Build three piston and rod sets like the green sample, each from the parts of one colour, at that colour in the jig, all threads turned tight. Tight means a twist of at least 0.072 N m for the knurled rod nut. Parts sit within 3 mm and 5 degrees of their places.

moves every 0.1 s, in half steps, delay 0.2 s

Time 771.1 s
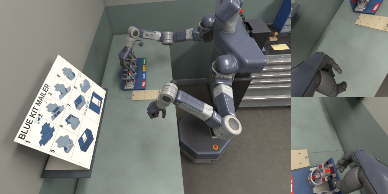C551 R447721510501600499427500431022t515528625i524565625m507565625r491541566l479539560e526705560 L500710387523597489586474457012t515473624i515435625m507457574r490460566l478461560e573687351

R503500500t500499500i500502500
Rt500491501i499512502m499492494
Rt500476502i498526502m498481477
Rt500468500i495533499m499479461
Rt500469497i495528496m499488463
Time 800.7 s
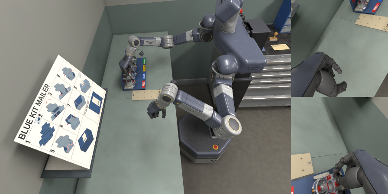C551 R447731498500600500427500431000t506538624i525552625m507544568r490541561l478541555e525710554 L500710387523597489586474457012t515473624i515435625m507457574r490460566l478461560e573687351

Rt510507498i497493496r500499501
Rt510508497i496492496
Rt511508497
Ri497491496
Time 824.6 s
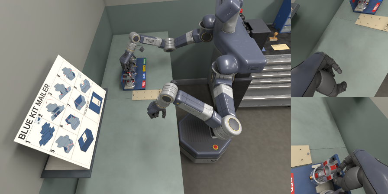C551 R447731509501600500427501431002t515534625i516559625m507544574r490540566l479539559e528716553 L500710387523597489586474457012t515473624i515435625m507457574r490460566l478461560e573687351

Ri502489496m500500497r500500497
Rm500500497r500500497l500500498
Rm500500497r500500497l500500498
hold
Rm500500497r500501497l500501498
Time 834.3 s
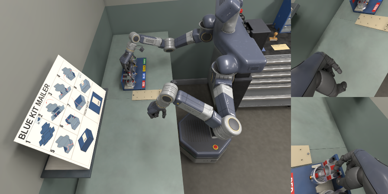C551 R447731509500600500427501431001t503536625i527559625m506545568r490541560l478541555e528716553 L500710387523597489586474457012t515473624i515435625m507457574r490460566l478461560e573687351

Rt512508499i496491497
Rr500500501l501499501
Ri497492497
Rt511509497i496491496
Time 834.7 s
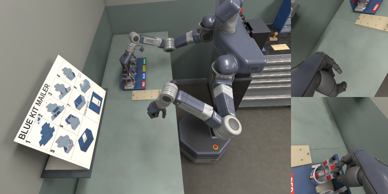C551 R447731509500600500427501431000t506540625i523555625m506545569r490541561l478541555e528716553 L500710387523597489586474457012t515473624i515435625m507457574r490460566l478461560e573687351

Rt512510497m500500501
Rt513511496
Rt513512495i498490495
Rt512513495
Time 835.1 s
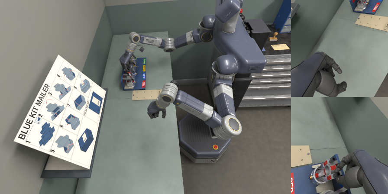C551 R447731509500600500427501431000t507538624i520556625m506545569r490541562l479540556e528716553 L500710387523597489586474457012t515473624i515435625m507457574r490460566l478461560e573687351

hold
Rt507497501i498502501
Rt506494501i498505501
Rt506493501i498507501
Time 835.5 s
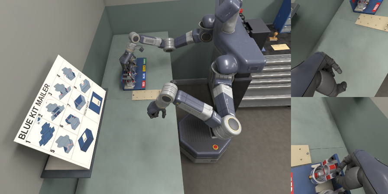C551 R447732510500600500427501432000t510539623i518557624m506545570r490541562l479540556e528716553 L500710387524597489586474457012t515473624i515435625m507457574r490460566l478461560e573687351

Rt502496500i501504500
Rt494499500i505501500
Rt489503500i509497500
Rt489506500i510495500r500500501
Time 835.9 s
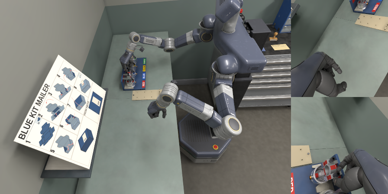C551 R447731509500600500427501431006t515532624i516563625m506545570r490541562l479540556e528716553 L501710387523597489586474457012t515473624i515435625m507457574r490460566l478461560e573687351

Rt495507499i506494499
Rt503510499i500491498
Rt509512498i495488496
Rt510512498i494487496
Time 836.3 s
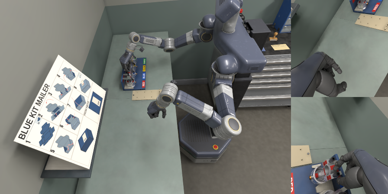C551 R447731509501600500427501431000t504538624i527557625m506545570r490541563l479540556e528716553 L500710387523597489586474457012t515473624i515435625m507457574r490460566l478461560e573687351

Rt512507499i496492497
hold
Rt512508498
Ri497492497
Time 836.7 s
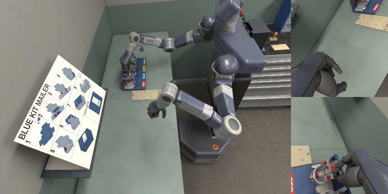C551 R447731509500600500427501431000t506540624i523554625m506545570r490541563l479540556e528716553 L500710387523597489586474457012t515473624i515435625m507457574r490460566l478461560e573687351

Rt511509497i496492496
Rt512510497
hold
hold
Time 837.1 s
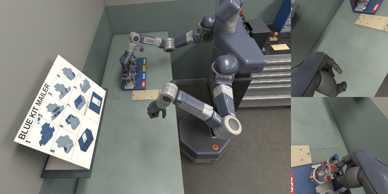C551 R447731509500600500427501431000t507539624i521556625m506545570r490541563l479540556e528716553 L500710387523597489586474457012t515473624i515435625m507457574r490460566l478461560e573687351

hold
Rt507508497i500492497
Rt504499499i501500499
Rt502493500i501506500
hold
Rt503495501i498505500
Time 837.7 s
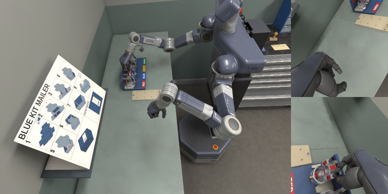C551 R447731509500600500427501431000t507539623i520557625m506545570r490541563l479540556e528716553 L500710387523597489586474457012t515473624i515435625m507457574r490460566l478461560e573687351

Rt504497501i497503501
Rt505499500i496502500
Rt499500500i501500500
Rt500499500i500499500m500499502r500499501l500500501
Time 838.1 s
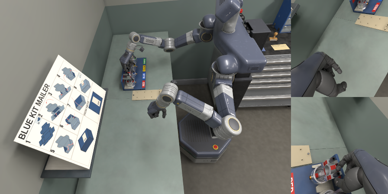C551 R447731509501600500427501431006t510532624i520563625m506545570r490541563l479540556e528716553 L500710387523597489586474457012t515473624i515435625m507457574r490460566l478461560e573687351

Rt502499500i498499500m500499504r500500502l500499503
Rm500499504r500500502
R501492502t503498500i498502500r500500502l500500502
R503476503i499502500l501500501
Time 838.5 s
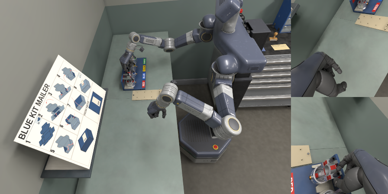C551 R447731509501600500427501431007t513531624i517563625m506544573r490541564l478539558e528716553 L500710387523597489586474457012t515473624i515435625m507457574r490460566l478461560e573687351

R503466519r500499501
R504468547t500499500e500480524
R504486563
R503508556
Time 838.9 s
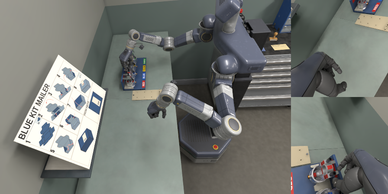C551 R447726512500600500427501431010t515529624i515565625m506543574r490540566l479539560e527714554 L500710387523597489586474457012t515473624i515435625m507457574r490460566l478461560e573687351

R503524534
R502530514
R501524504501500502500
R503512500
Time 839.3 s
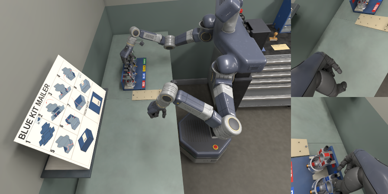C551 R448729522500600500427500431010t515529624i515565625m506543574r490540566l479539560e529714558 L500710387523597489586474457012t515473624i515435625m507457574r490460566l478461560e573687351

hold
hold
hold
Rt500504500i500497500
hold
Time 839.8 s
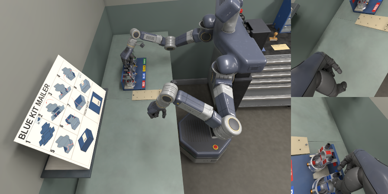C551 R448731522500600501427500431010t515529624i515565625m506543574r490540566l479539560e530716558 L500710387523597489586474457012t515473624i515435625m507457574r490460566l478461560e573687351

Rt500504500i500497500
Rt500504500i500496500
Rt500501500
Rt500499500i501496500
Rt500498500i501496500
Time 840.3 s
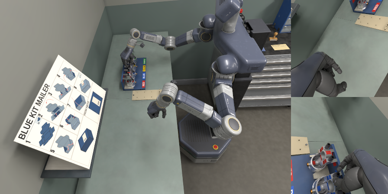C551 R448731522500600501427500431005t515533624i516561625m506543574r490540566l479539560e530716558 L500710387523597489586474457012t515473624i515435625m507457574r490460566l478461560e573687351

Rt500503499i500498499
Rt500508498i500495498m500500498r500500498l500500498
Rt501513497i501491497m500500497r500500497
Ri502491497l501500497
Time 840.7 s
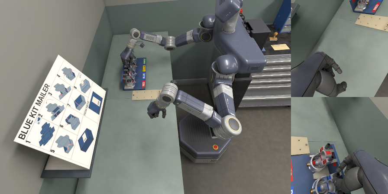C551 R447731522500600501427500431003t515532624i516558625m506543574r490540566l479539560e530716558 L500710387523597489586474457012t515473624i515435625m507457574r490460566l478461560e573687351

Ri502490497m500500497r500500497
Rm500500497r500500497l501501497
Ri501490496m500500497
Rt501508497i501492497m500500497r500500497l500500498
Rt500505498i500495498m500500497l500500498
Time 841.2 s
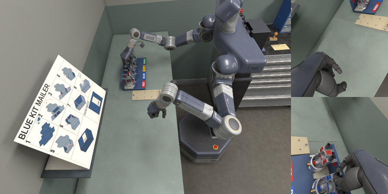C551 R448731522500600501427500431001t515535624i517558625m506544570r490540562l479539556e530716558 L500710387523597489586474457012t515473624i515435625m507457574r490460566l478461560e573687351

Rm500500497r500501498
Rm500500497l500501499
Rl500501499
hold
Rt500506499r499501499
hold
Rt500507498i501494498m500501500r500501499
Rr500501499
Rm500501499
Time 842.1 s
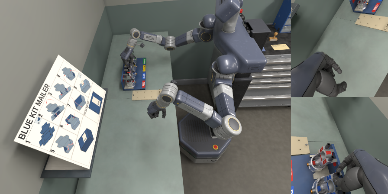C551 R448731522500600501427500431002t515534624i516558625m507545565r490542558l478541552e530716558 L500710387523597489586474457012t515473624i515435625m507457574r490460566l478461560e573687351

Rl500501499
Rt500508498i501493498
Rr500501499
Rm500500499
Rt501507498m500500501r500500501l500500501
Rt500496500i500504500m500500502r500499502l500499502
Rt499495500i501505500m500500503r500499503
Rt495497500i505503500m500500503r500499503l501499502
Rt491501500i509499500m500500503l501500502
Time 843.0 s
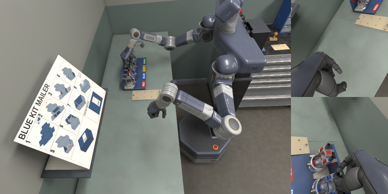C551 R448731522500600501427500431005t515533624i516560625m507545565r490542558l478541553e530716558 L500710387523597489586474457012t515473624i515435625m507457574r490460566l478461560e573687351

Rt489505500i510495500r500500502
Rt492506500i507494500m500500502
Rt499508500i501493499r500500501l500500501
Rt506510499i496490498r500500501
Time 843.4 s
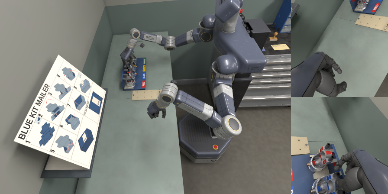C551 R448731522500600501427500431004t505533624i526559625m507545568r490542561l479541555e530716558 L500710387523597489586474457012t515473624i515435625m507457574r490460566l478461560e573687351

Rt510512498i494488496m500500501
Rt511507499i496492498r500500501
Ri496493497l500500501
Rt511506498
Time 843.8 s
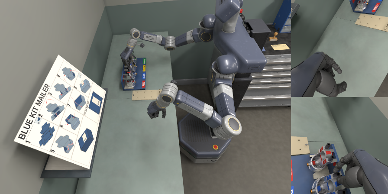C551 R448731522500600501427500431000t506539624i524553625m507545570r490542562l478541556e530716558 L500710387523597489586474457012t515473624i515435625m507457574r490460566l478461560e573687351

Rt510507497
Rt511508497i497492496m500500501
Rt511509497i496492496
Rt512509497r500500501
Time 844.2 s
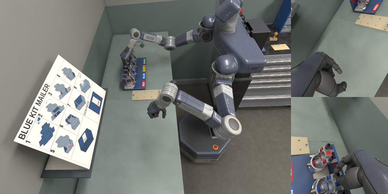C551 R447731522500600501427500431000t507538624i522554625m507545570r490542563l478541557e530716558 L500710387523597489586474457012t515473624i515435625m507457574r490460566l478461560e573687351

R503498503t512511496
hold
Rt509498500i498503500
Rt507495500i498506500
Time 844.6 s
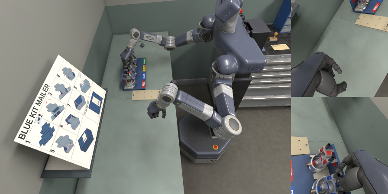C551 R447731522500600501427500431000t508536623i518556625m507545571r490542563l478541557e530716558 L500710387523597489586474457012t515473624i515435625m507457574r490460566l478461560e573687351

Rt505494501i498506500
Rt500496500i502504500
Rt493499500i507501500
Rt488503500i510497500
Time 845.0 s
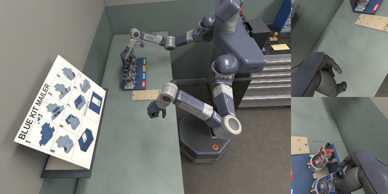C551 R448731522500600501427500431007t515531624i516561625m507545571r490542563l478541557e530716559 L500710387523597489586474457012t515473624i515435625m507457574r490460566l478461560e573687351

Rt489506500i510494500
Rt495508500i504493499
Rt503510499i498491498
Rt509512499i494488497
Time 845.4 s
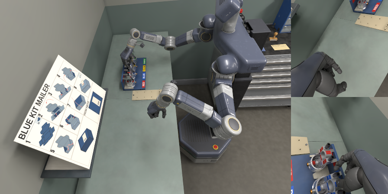C551 R447731522500600501427500431003t503534624i527558625m507545571r490542563l478541557e530716558 L500710387523597489586474457012t515473624i515435625m507457574r490460566l478461560e573687351

Rt511507500i495491498
Ri497493498
Rt510506499
Rt510507498i498493497
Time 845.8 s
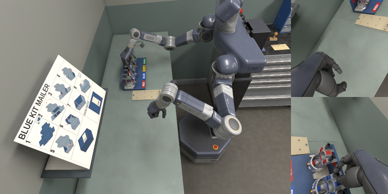C551 R447731522500600501427500431000t506539624i524554625m507545571r490542563l478541557e530716558 L500710387523597489586474457012t515473624i515435625m507457574r490460566l478461560e573687351

Ri497492496
Rt510508497i496492496
hold
Rt511509497i497492496
hold
Rt509510497i499491496
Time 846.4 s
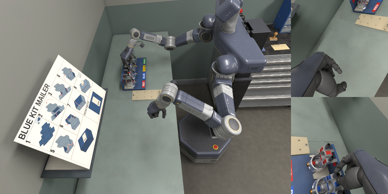C551 R447731522500600501427500431000t506538624i521555625m507545571r490542563l478541557e530716558 L500710387523597489586474457012t515473624i515435625m507457574r490460566l478461560e573687351

Rt507505499i500495498
Rt504496500i501503499
Rt503492501i502506500
Ri501506501
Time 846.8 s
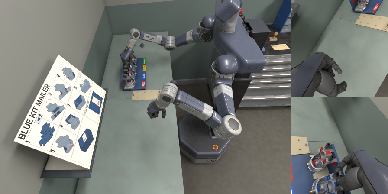C551 R447731522500600501427500431000t507538623i519556625m507545571r490542563l478541557e530716558 L500710387524597489586474457012t515473624i515435625m507457574r490460566l478461560e573687351

Rt503496501i499504501
Rt503498500i496502500
Rt504499500
Rt499500500i501500500
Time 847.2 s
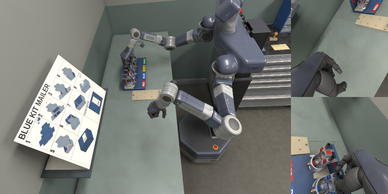C551 R448731522500600501427500431008t511530624i520562625m507545571r490542563l478541557e530716559 L500710387523597489586474457012t515473624i515435625m507457574r490460566l478461560e573687351

Rt501500500i500501500m500499502r500499501l500499501
Rt502500500i498501501m500498503r500499503l500500501
Rt503499500i497502501l500500501
R502484506i498501500l501500501
R503462513t500499500l501499502
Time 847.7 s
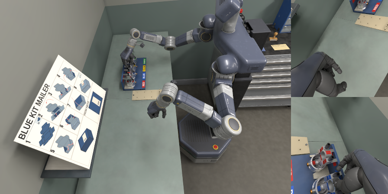C551 R448731522500600501427500431009t514530624i517564625m507544573r490541565l478540558e530716558 L500710387523597489586474457012t515473624i515435625m507457574r490460566l478461560e573687351

R503464534
R504488563497500500500
R504514560
R504534531
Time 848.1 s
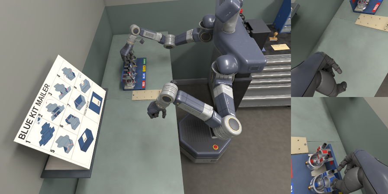C551 R448726527500600501427500431010t515529624i516564625m507543574r490541566l479540559e530713560 L500710387523597489586474457012t515473624i515435625m507457574r490460566l478461560e573687351

R502532509
R502514499
hold
hold
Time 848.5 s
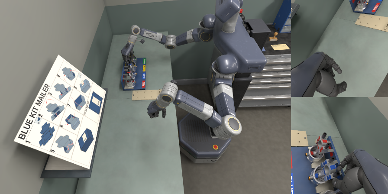C551 R448731533500600499427500431010t515529624i516564625m507543574r490541566l479539560e532716562 L500710387523597489586474457012t515473624i515435625m507457574r490460566l478461560e573687351

Rt500501500i499501500
Rt500505500i500497500
hold
Rt500504500i500496500
Rt500504500i500496500
